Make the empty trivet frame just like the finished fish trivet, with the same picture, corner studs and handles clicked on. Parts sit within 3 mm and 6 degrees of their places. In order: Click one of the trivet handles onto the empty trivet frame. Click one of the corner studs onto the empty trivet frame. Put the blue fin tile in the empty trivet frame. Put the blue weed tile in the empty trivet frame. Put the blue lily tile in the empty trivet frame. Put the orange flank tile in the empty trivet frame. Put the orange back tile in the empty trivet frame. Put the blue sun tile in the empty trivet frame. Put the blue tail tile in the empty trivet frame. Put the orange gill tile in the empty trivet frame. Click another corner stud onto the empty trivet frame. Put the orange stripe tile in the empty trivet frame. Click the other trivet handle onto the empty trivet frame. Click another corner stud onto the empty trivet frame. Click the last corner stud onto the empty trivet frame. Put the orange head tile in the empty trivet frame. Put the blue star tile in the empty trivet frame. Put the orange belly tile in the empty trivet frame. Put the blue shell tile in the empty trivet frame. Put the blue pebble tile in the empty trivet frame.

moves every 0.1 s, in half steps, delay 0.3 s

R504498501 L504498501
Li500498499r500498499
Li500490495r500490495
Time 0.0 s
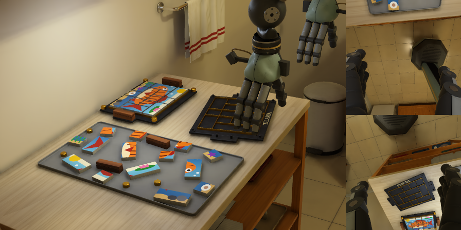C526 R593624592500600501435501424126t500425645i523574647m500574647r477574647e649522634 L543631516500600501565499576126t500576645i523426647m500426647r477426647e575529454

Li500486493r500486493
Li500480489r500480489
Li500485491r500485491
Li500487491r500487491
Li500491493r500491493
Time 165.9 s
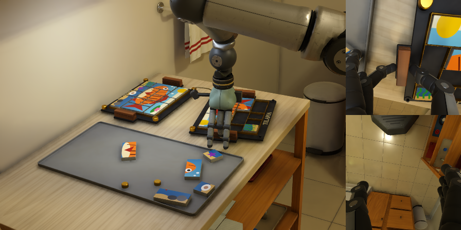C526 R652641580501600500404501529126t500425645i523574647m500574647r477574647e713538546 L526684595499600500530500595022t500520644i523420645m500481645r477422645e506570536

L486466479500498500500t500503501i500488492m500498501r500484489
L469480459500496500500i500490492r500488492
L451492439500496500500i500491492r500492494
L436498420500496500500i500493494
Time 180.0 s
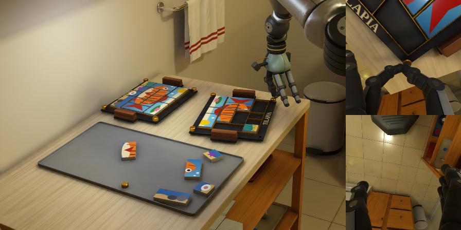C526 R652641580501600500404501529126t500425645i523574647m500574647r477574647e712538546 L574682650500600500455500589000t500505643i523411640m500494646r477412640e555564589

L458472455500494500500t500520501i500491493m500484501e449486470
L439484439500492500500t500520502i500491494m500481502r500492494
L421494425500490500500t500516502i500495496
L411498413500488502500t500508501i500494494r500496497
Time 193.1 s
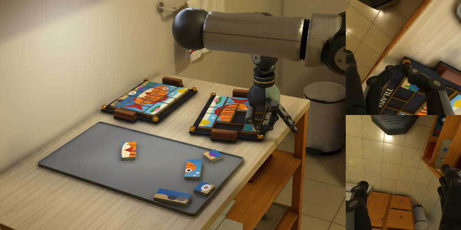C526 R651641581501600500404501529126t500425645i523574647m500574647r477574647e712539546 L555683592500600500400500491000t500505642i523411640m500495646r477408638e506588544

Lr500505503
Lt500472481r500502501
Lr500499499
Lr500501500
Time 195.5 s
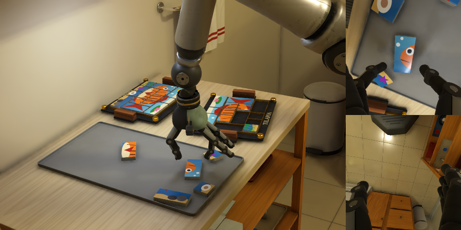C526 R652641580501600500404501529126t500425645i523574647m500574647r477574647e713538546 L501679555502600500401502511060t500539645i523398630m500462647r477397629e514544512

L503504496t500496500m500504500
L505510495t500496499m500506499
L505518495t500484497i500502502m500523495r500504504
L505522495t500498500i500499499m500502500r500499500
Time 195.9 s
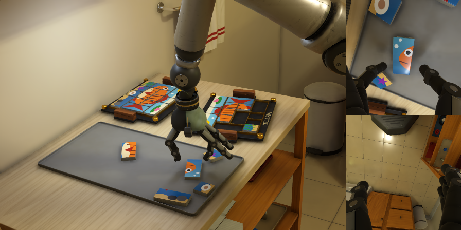C526 R652641580501600500404501529126t500425645i523574647m500574647r477574647e713538546 L500680555502600500401502512059t500539645i523398630m500462647r477397629e514545512

L505522497i500499499
L503518496r500499499
L503510496r500499499
L502506498t500501500
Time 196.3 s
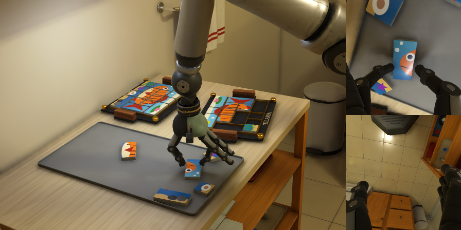C526 R652641580501600500404501529126t500425645i523574647m500574647r477574647e712538546 L501684554502600500401502512040t500531644i523399630m500474645r477398630e512547514

hold
hold
hold
Lt500496500m500504500
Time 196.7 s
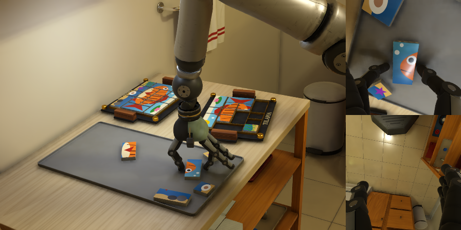C526 R652641580501600500404501529126t500425645i523574647m500574647r477574647e713538546 L501687554502600500401502512050t500534645i523399630m500467647r477399630e511549515

L501498496498498500500t500495500m500507500
Lt500495500m500505500
L502500498500500500500t500495500m500505500
Lt500495500m500505500
Lt500495500m500505500
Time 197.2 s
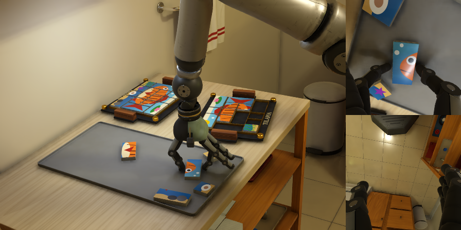C526 R652641580501600500404501529126t500425645i523574647m500574647r477574647e712538546 L501687554502600499401502511043t500532645i523399630m500471647r477399630e511549515

Lt500498499m500502499
Lt500495499i500501500m500506498r500500499
Lt500491498i500503503m500511497r500503503
Lt500490497i500506505m500513496r500506505
Lt500489497i500507505r500507505
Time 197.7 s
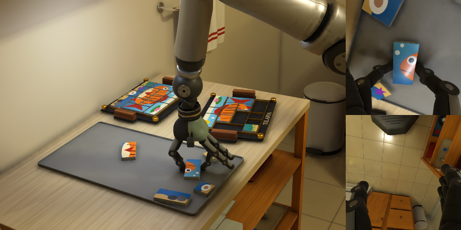C526 R652641580501600500404501529126t500425645i523574647m500574647r477574647e712538546 L501687554501600499401501511038t500530645i523399631m500474647r477399631e511549515

Li500507505r500507505
L503498496t500490498i500506504r500507505
Li500507504r500507504
Li500507504m500513497r500506504
L500496498i500506504
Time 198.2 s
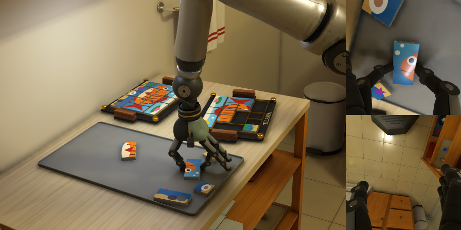C526 R652641580501600500404501529126t500425645i523574647m500574647r477574647e713538546 L501687554501600499401501511036t500529645i523408638m500475646r477408638e511549515

L500484498i500506503r500504502
L500468498m500513496r500502501
L506456503500506500500
L510456512500514500500i500503501m500514496r500502501
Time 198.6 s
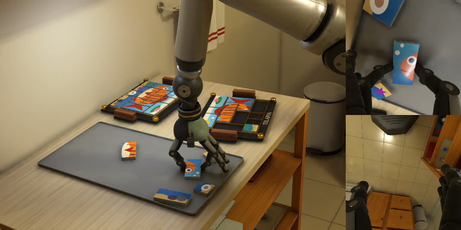C526 R652641580501600500404501529126t500425645i523574647m500574647r477574647e713538546 L501687554502600499401502511036t500529645i523415642m500475647r477414642e511549515

L519470528500528500500
L528486544500544500500
L535496560500556500500
L541498571502566500500
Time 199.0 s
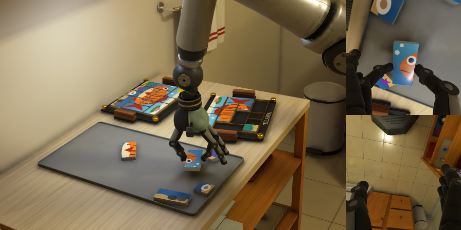C526 R652641580501600500404501529126t500425645i523574647m500574647r477574647e713538546 L503678556501600499402501519036t500529645i523421644m500475647r477417643e515543514

L544498576502570498500
L545496574502568498500
L545496574502568500500
L546496576502570500500i500501501r500502501
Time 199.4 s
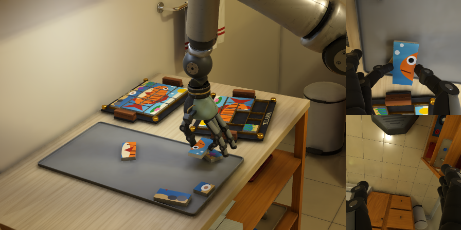C526 R652641581501600500404501529126t500425645i523574647m500574647r477574647e712538546 L511678571501600499420502560036t500529645i523421645m500475647r477418644e514546524

L546496576500570500500
L545496574500568500500
L539498569502568500500
L537498562502568500500
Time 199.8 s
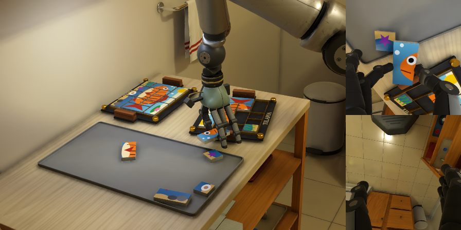C526 R652641580501600500404501529126t500425645i523574647m500574647r477574647e713538546 L521677588501600498462502592036t500529645i523422645m500475647r477419644e513552537

L530506547502556500500
L524514535502546498500
L514514521502530498500
L508510510502516500500
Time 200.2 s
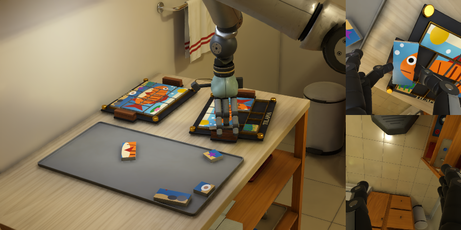C526 R652641580501600500404501529126t500425645i523574647m500574647r477574647e713538546 L529678603500600498511502599036t500529645i523422646m500475647r477420644e515558548

L506504503
hold
hold
L501496496500500500500
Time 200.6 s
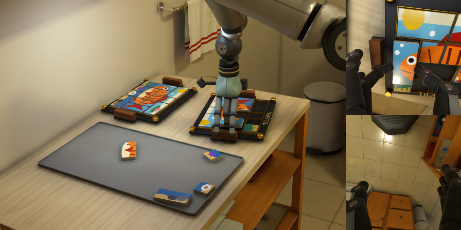C526 R652641580501600500404501529126t500425645i523574647m500574647r477574647e712538546 L532681607500600499530501595036t500529645i523422646m500475647r477420645e516560552

L501498496
L500504498502500498500
L502510498504500499500
L503508496504500499500
L501506496
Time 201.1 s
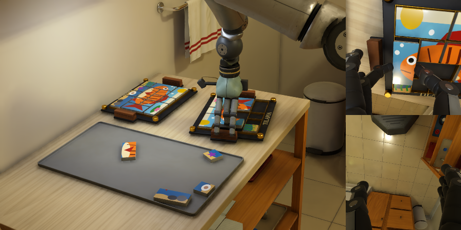C526 R652641580501600500404501529126t500425645i523574647m500574647r477574647e713538546 L532682607500600499530501595036t500529645i523422646m500475647r477420645e516561552

hold
hold
hold
L500500498t500496499m500507498
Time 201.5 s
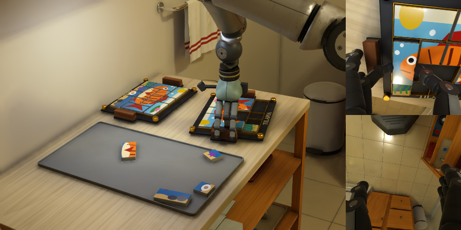C526 R652641580501600500404501529126t500425645i523574647m500574647r477574647e713538546 L532684607501600501530499595036t500529645i523422646m500475647r477420645e515562551

L500502498t500501500m500501500
Lm500499500
Lt500501500
Lt500501500m500499500
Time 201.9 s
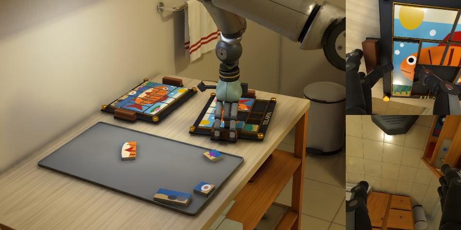C526 R652641580501600500404501529126t500425645i523574647m500574647r477574647e713538546 L532684607501600501531499595037t500529645i523422646m500474647r477420645e515563551

L498496498t500502500m500499500
L499484496t500506500i500498499m500495500r500499499
L499468496t500510500i500487493m500489500r500488493
L496462487500494500500t500510500i500486492r500486492
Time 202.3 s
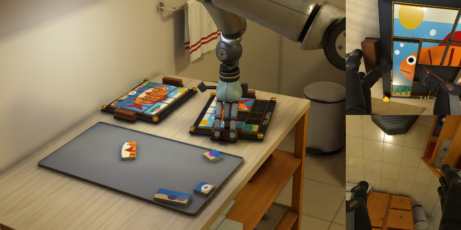C526 R652641580501600500404501529126t500425645i523574647m500574647r477574647e712538546 L532685607501600501531499595039t500530645i523422646m500473647r477420645e515563551

L493462474500488500500t500506500i500486492m500494500r500487491
L483476452500476500500t500502500i500488491r500490493
L473492431498462502500i500490492r500492493
L461498409498452502500i500492493r500491492
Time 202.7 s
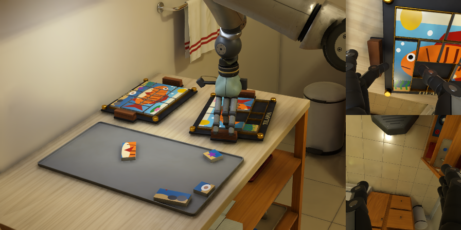C526 R652641581501600500404501529126t500425645i523574647m500574647r477574647e712538546 L531680607501600501529499596055t500537645i523413641m500465647r477411640e515559549

L455500395498444500500
L457500396498440500500r500496496
L461500407498442500500r500496496
L468506424498450500500
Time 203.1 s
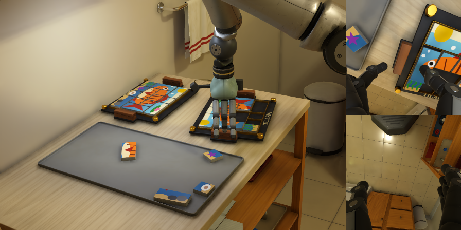C526 R652641580501600500404501529126t500425645i523574647m500574647r477574647e713538546 L524677590500600500497500600059t500539645i523399631m500463647r477402633e513550533

L478512445498462500500r500496496
L487514465498476500500
L492512480498488500500
hold
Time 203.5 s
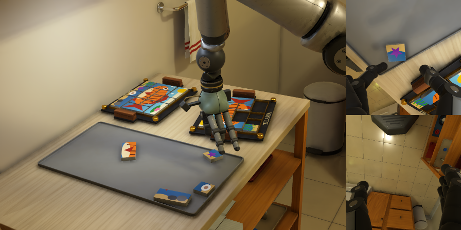C526 R652641580501600500404501529126t500425645i523574647m500574647r477574647e713538546 L516678572501600500458501591059t500539645i523398629m500463647r477402633e514546524

Lr500494494
hold
Lr500496496
L502500498t500498500m500502500
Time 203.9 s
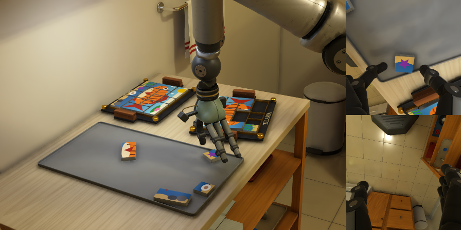C526 R652641580501600500404501529126t500425645i523574647m500574647r477574647e713538546 L514680568501600499450502587059t500539645i523398629m500463647r477402633e513546523

L502516500t500495500m500505500r500496497
L502530500500498502500t500492500m500509500
L502528500t500489500m500511500
L500520500t500488500m500507500
L500510498t500496500i500501501m500506499r500501500
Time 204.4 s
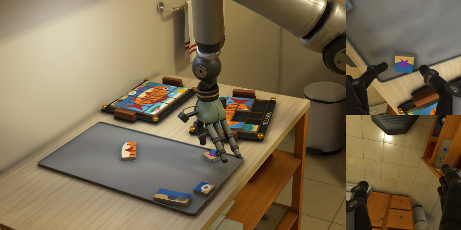C526 R652641580501600500404501529126t500425645i523574647m500574647r477574647e712538546 L514683568501600499450502587054t500537645i523398629m500466647r477400632e512549525

Lt500495498i500504503m500510497r500504503
L503500496t500494498i500506505m500515496r500506505
Lt500493498i500506505m500513496r500506505
Lt500491498i500506505m500513497r500506505
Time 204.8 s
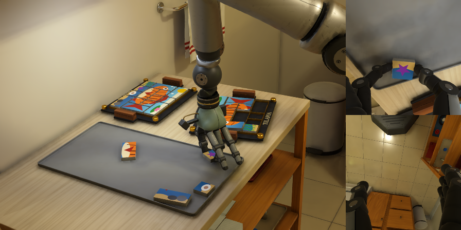C526 R652641580501600500404501529126t500425645i523574647m500574647r477574647e713538546 L514687569500600498450501586038t500529645i523398630m500473647r477399630e511551526

Li500507505r500507505
Li500507504r500507504
Li500507504r500507504
Lt500492498i500507504r500507504
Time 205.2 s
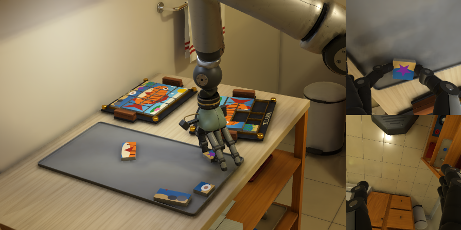C526 R652641580501600500404501529126t500425645i523574647m500574647r477574647e712538546 L514687569500600498450502586036t500529644i523404635m500475646r477405635e511552527

Li500506504r500507504e509492516
Li500506503r500507504e515482527
Li500506503r500507503e518482532
Li500506503e518484532
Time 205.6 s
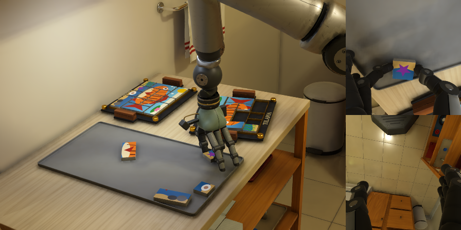C526 R652641580501600500404501529126t500425645i523574647m500574647r477574647e712538546 L514687569500600498450502586036t500528645i523413640m500474646r477413640e511552527

Le518484532
L500496498e519484530
L501484496e518480514
L501468496500498500500
